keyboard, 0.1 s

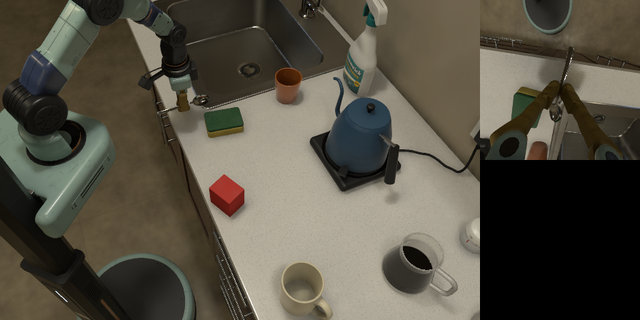R -152 806 753, 0 100 -1, -29 1 96, 5. Camera 865, -1 81 58, 100 1 0

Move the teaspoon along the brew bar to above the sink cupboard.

> a6 f6 w5 e1 x5
